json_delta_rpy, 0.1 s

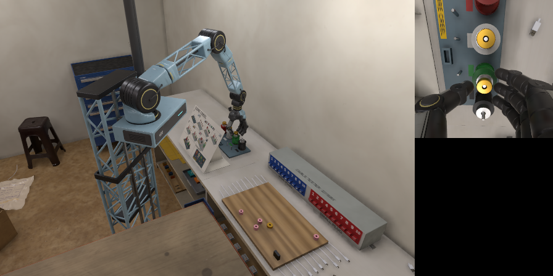R 330 677 110, -1 -1 -100, 71 70 -1, 38, tips 0 -32 176, 30 29 178, 0 30 178, -30 28 178. Base. Camera 759 -1016 1156, -30 79 -53, 94 34 -2

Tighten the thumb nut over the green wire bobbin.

{"arm": {"position": {"x": 0.5, "y": 0.8, "z": -0.7}, "rotation": {"roll": 0.6, "pitch": -0.1, "yaw": 12.0}}}
